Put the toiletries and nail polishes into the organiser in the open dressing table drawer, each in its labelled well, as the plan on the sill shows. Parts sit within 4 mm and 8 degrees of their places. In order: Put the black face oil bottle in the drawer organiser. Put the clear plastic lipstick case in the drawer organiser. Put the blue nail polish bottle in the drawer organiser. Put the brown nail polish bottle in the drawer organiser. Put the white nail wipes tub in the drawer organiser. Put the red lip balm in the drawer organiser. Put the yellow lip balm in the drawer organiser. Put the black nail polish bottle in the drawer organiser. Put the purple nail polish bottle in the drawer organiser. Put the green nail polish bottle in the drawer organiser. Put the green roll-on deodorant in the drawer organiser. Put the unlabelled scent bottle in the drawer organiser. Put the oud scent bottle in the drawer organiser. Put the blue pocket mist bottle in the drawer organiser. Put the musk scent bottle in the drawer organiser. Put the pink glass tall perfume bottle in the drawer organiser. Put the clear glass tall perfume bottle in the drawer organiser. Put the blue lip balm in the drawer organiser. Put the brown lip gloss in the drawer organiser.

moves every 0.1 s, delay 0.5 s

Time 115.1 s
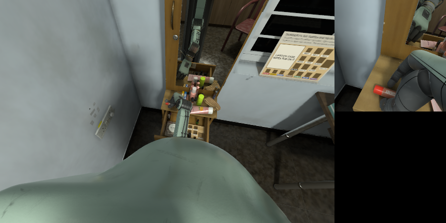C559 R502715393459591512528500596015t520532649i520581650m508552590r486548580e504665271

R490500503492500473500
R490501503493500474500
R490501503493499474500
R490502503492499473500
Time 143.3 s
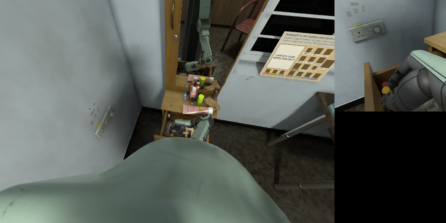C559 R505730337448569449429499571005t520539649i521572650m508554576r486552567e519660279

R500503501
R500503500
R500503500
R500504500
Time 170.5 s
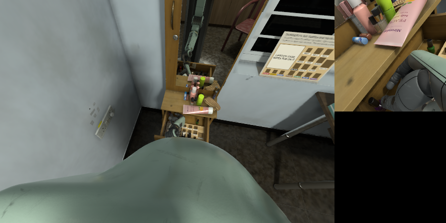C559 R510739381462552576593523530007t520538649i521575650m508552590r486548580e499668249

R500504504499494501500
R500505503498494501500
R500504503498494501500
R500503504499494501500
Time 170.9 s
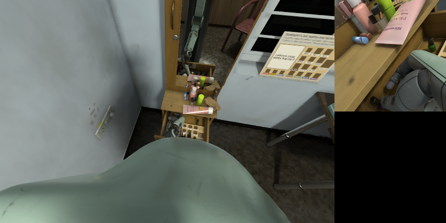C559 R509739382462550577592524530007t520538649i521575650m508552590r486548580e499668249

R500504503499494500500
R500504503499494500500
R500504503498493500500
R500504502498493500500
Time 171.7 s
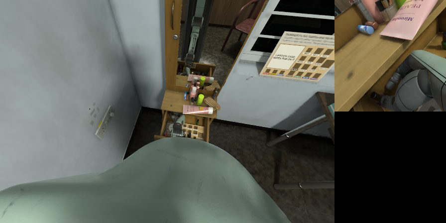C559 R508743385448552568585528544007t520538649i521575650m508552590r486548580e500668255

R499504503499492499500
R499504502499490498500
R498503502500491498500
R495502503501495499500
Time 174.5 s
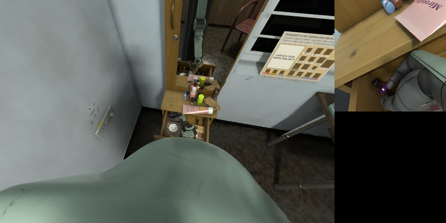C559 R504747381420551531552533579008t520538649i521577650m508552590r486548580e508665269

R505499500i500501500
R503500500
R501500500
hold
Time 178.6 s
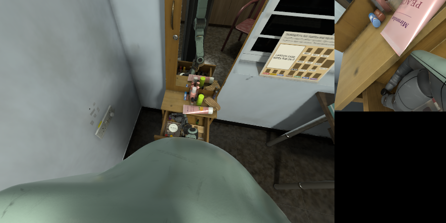C559 R506738379417531546556544570002t519541649i521570650m508554576r486552567e508666264

R490458488496487495500
R489454503500480492500
R489456520506478492500
R492466531510476495500
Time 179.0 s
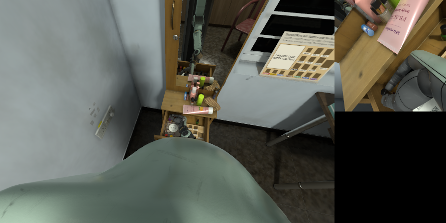C559 R505730373426534558566550556002t519541649i521570650m508554576r486552567e500668247

R496477536511475499500
R499486534511476501500
R501494529509480503500
R502499525507483504500
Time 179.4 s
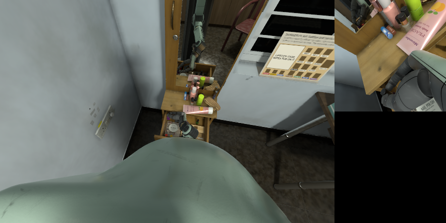C559 R501712370420543542560546566002t519541649i521570650m508554576r486552567e498668242

R501501523506485503500
R501503520505488503500
R501505517504490503500
R501505515504491502500
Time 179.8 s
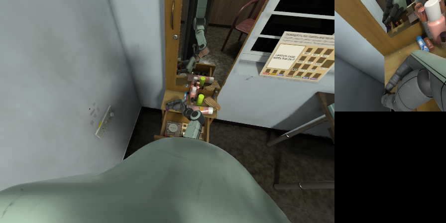C559 R498703383410540519533532589002t519541649i521570650m508554576r486552567e506666262

R501504512503492501500
R501503509502494501500
R501503504
R501503501
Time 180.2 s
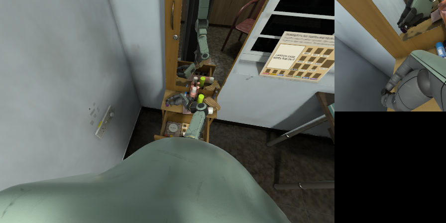C559 R498704391406533503512526596002t519541649i521570650m508554576r486552567e516660282

R500502500
hold
R500501500
hold
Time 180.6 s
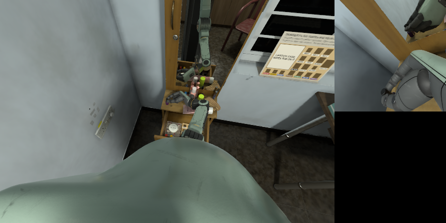C559 R499706396405531494501522598002t519541649i521570650m508554576r486552567e522651297

hold
Rt502511497i502490497
Rt501505499i501496499
Rt500499500i500501500
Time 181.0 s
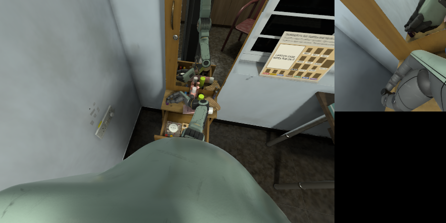C559 R499707396405531494501522598002t519541649i521570650m508554576r486552567e523650298

hold
Rt500499500
Ri500501500
Rt500498500i500502500
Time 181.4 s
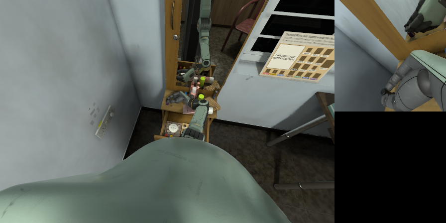C559 R499707396405531494501522598002t519541649i521570650m508554576r486552567e523650298

Rt500494499i499508499m500500502r500499502
Rt499491499i498510499m500498505r500497507
Rt500493500m500497506r500497508
Rt500497500m500500506r500498508
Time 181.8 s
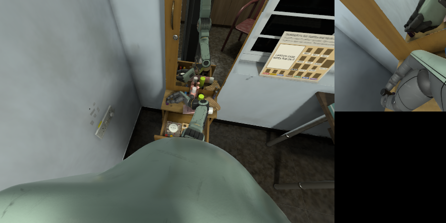C559 R499707396405531494501522598005t520538649i522571651m508554576r486552567e523650298

Rm500500504r500500506
Rm500500503r500500504
Rm500500503
Rm500500503
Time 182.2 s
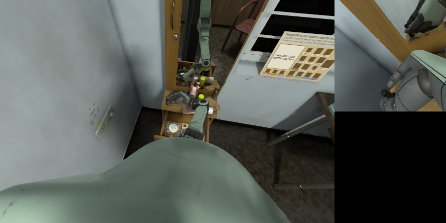C559 R499707396405531494501522597015t519532648i520580650m508552580r486549572e523650298

Rm500500503
Rm500500503
Rm500501502
R499499500498501496500m500501502
R499498500495502491500
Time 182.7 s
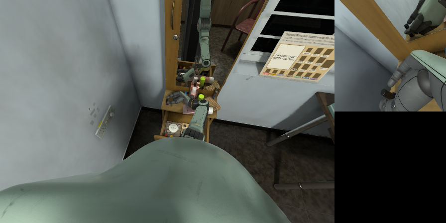C559 R499707396405531494501522597018t519530648i520582650m508552586r486548579e523650298

R498497499494503488500
R498496500493503486500
R497496500492503483500
R497496500491504480500
R496496500490504477500
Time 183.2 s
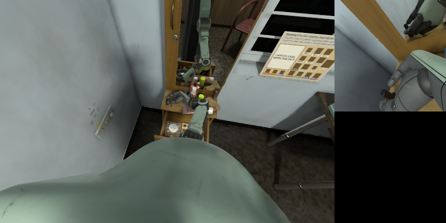C559 R499707396407535494503524597018t519530648i520582650m508552589r486548579e522651297

R495495501490503475500
R495496502490503474500
R495496502490502473500
R494496502491501473500
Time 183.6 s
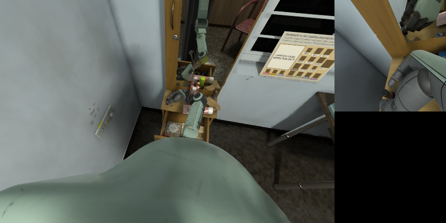C559 R498706396417556493515533593018t519530648i520582650m508552590r486548579e516656290

R493497502491501473500
R493498502491500473500
R493499501491499473500
R493499501490498473500
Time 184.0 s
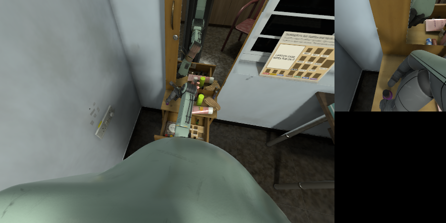C559 R498706396443581488534537586018t519530648i520582650m508552590r486548579e509657290

R493500502490498473500
R492501502491497472500
R493502501491496473500
R494502501491496477500
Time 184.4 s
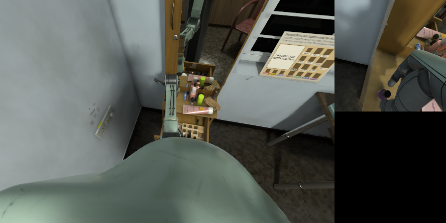C559 R497705396478595477550531581018t519530648i520582650m508552590r486548579e500654296

R495502501492496480500
R495502500494496482500
R496501500495497485500
R497501500495497487500
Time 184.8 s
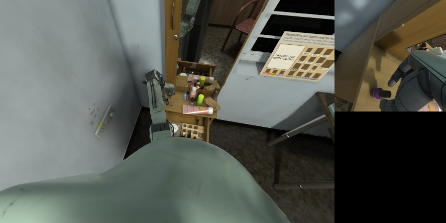C559 R496705397513593466558521579018t519530648i520582650m508552590r486548579e489648305

R498501500496498490500
R499501500
hold
hold
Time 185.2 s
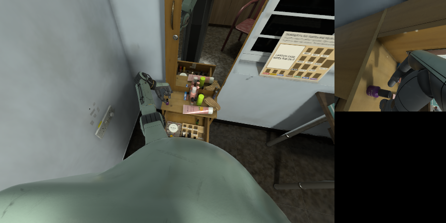C559 R495705396545578457559510580018t519530648i520582650m508552590r486548579e479639313

R499500499
R498501498
R498501499
hold
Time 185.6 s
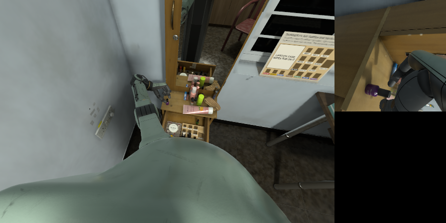C559 R495705396555570454558507581018t519530648i520582650m508552590r486548579e474632319

hold
hold
Rt500504500i500497500
hold
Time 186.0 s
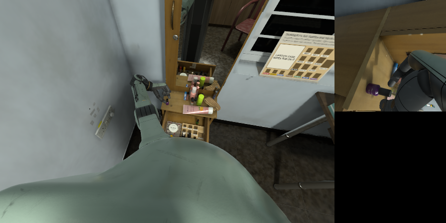C559 R495705396555570454558507581018t519530648i520582650m508552590r486548579e474632318

Ri500497500
Rt500503500i500496500
hold
Rt500503500i500496500
Rt500503500i500496500
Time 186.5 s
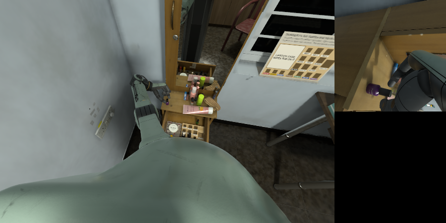C559 R495705396554570455558507581015t519532648i520581650m508552590r486548579e474632319

hold
Rt500503500i501496500
Rt500503500i501496500
Ri501496500
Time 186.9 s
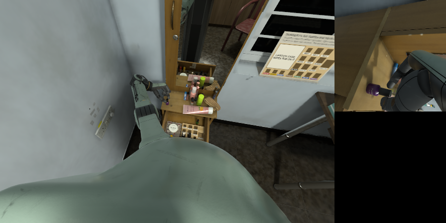C559 R495705396554570455558507581010t520536648i521577650m508552590r486548579e474632319

Rt500501500i500498500
Rt500506498i500494498m500500497r500500498
Rt501511497i501489496m500499496r500500496
Ri502489496
Rt501512496i502488496m500500496r500500497
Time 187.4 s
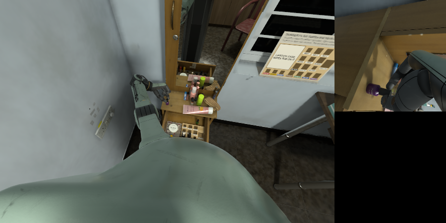C559 R495705396555570455558507581004t520539648i521573650m508552590r486548579e474632319

Rt501512497m500500496r500500497
Rm500500496r500500497
Rm500500496r500501497
Rm500500496r500501497
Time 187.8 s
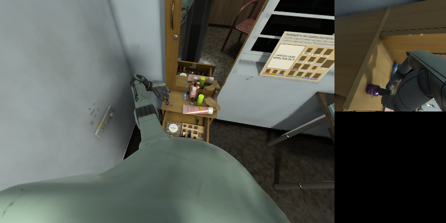C559 R495705396554570455558507581003t520540648i521571650m508552587r486548577e474632319

hold
R503498496m500500497r500501497
R507495490
R513493484500501500500m500501498r500501498
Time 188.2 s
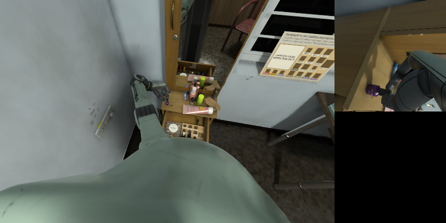C559 R495705396555570455558507581002t519540648i522571650m508552582r486549573e474632319

R517491479500502500500
R521493474499503499500
R526497468499503499500m500501499r500501499
R530502463499504499500
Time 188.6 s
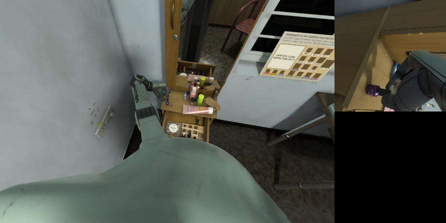C559 R496704395554571455558507581002t519540648i522571650m508552578r486550569e475634317

R534508461499504499500
R536513462499504499500
R537518463499504499500
R537520465500504499500
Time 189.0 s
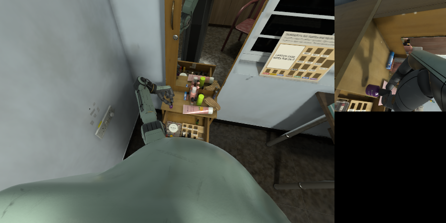C559 R503701385553571453561507579002t519540648i522571650m508553577r486551568e480646306

R538520466500503499500
R539520466500503498500t503512496i502489497
R538521467500503498500
R537522466500503499500
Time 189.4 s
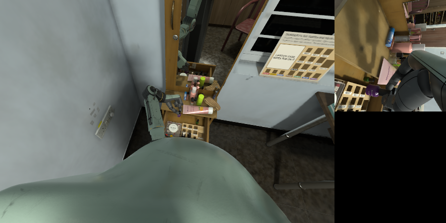C559 R516704370551571451564507576003t519540648i522571650m508554576r486552567e489657290

R535523465500504500500
R532524464500504500500
R528524464500504500500
R523522466500504500500
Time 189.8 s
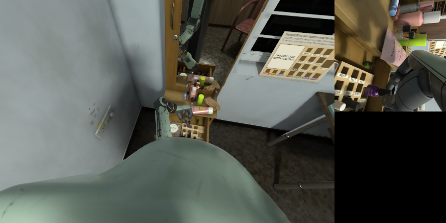C559 R535714353549570448569506572002t520541648i522571650m508554576r486552567e496663275

R516518473500503500500
R510512482500502500500
R504506491
R501502498
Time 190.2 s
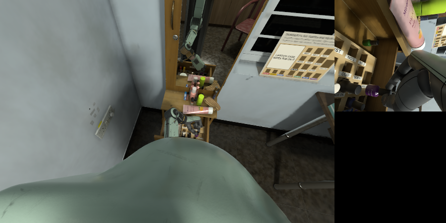C559 R550725337545570445573507568002t520541648i522571650m508554576r486552567e499667263

hold
hold
hold
R500499499504500500500
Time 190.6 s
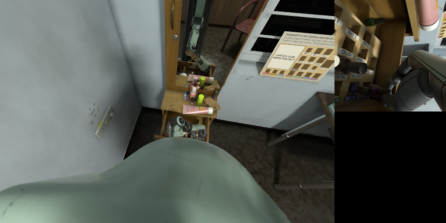C559 R556732327542571443576507565002t520541648i522571650m508554576r486552567e500668255

R500499498507500501500
R500501498505500501500
R500502500
R500504500
R500504500
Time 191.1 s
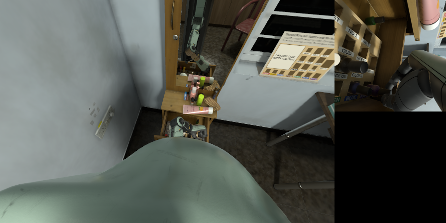C559 R556732327542571443576507565002t520541648i522571650m508554576r486552567e500668254

R499504500
R499503500
R500502500
hold
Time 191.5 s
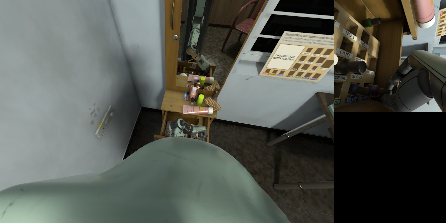C559 R556732327541575448576503565002t520541648i522571650m508554576r486552567e500668251

hold
hold
R500503500
R500507500
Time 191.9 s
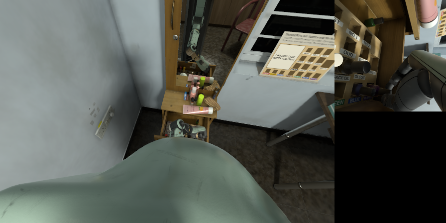C559 R556734326541575448576503565002t520541648i522571650m508554576r486552567e500668251

R500507500
R500506500
R500504500
hold
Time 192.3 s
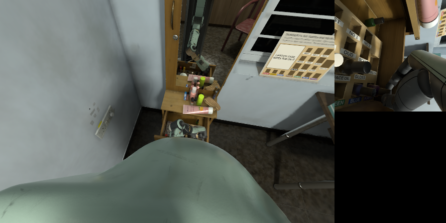C559 R556734326541575448576503565002t520541648i522571650m508554576r486552567e500668251

hold
hold
R500501500
R500503500t502508498i501491497
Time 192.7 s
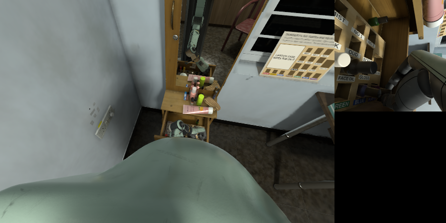C559 R556738326541574448576504565002t520541648i522571650m508554576r486552567e500668252

Rt500503499i500497499
Rt500499500i500501500
hold
Rt500499500i500501500
hold
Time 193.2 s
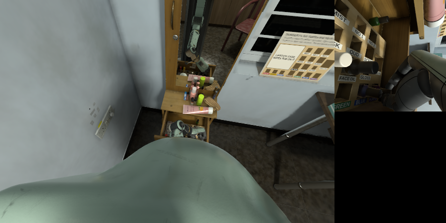C559 R556738326541575448576503565002t520541648i522571650m508554576r486552567e500668252

Rt500497500i500503500
Rt500496500i500503500
Rt500497500i499503500m500500501r500499501
Ri499502500m500499506r500498506
Rm500498509r500497508
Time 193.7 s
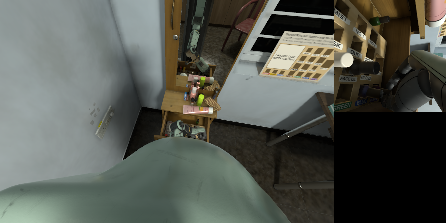C559 R556739326541575448576503565005t520539648i522574651m508554576r486552567e500668252

Rm500499508r500498508
Rt500499501m499501505r500499506
Rm499501504r500500504
Rr500500503
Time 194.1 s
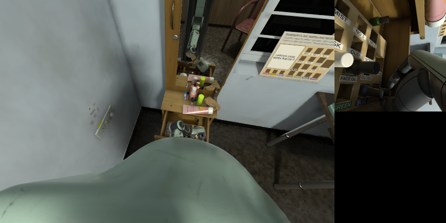C559 R556738326541575448576503565010t520536648i521577651m508554576r486551568e500668252

R499499501m500500502
R497494504499497501500m500500502
R495489508499492502500
R493486513498485503500
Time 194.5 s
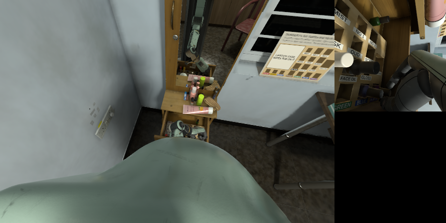C559 R556739326541575448576503565011t520535649i521578651m508553586r486548577e500668252

R493485517498478504500
R495491518498474505500
R498497516498472504500
R500502515498472503500
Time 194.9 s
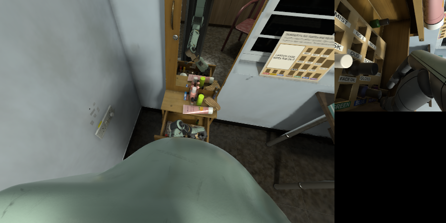C559 R555737328543575449573505568011t520535649i521578651m508553589r486548580e500668252

R500504514498472503500
R501504513498474503500
R501504511498476502500
R501504510499478502500
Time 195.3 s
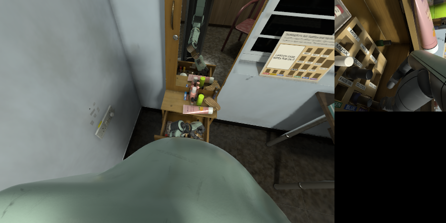C559 R553732336553576463546511588011t520535649i521578651m508553589r486548580e499668246

R501504508499479502500
R501503508499480501500
R501503507499480501500
R501503507500480501500
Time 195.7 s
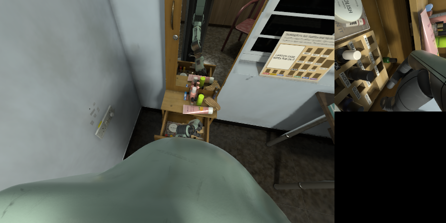C559 R554733343561577483507516598011t520535649i521578651m508553589r486548580e498668241

R501503507500480501500
R502504507499480500500
R502504507499480500500
R502503508500480500500
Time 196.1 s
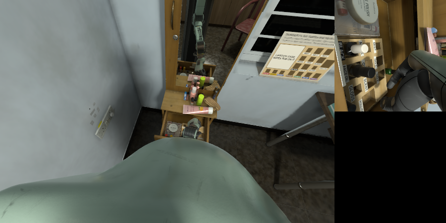C559 R554735347563578501475518595011t520535649i521578651m508553589r486548580e497668241

R502503508500478500500
R502503509499476500500
R503504510499474500500
R504505511500472500500
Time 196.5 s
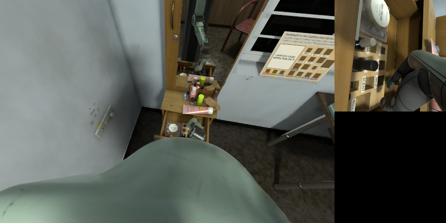C559 R554736351559578519448519583011t520535649i521578651m508553589r486548580e498668243

R504505512500473500500
R504505512501476500500
R503504509501483501500
hold
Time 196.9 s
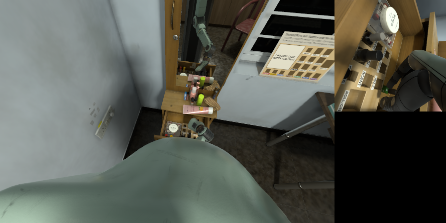C559 R554738356549578538423520560011t520535649i521578651m508553589r486548580e502668249

hold
hold
R502504505501493500500
R505507510503486500500
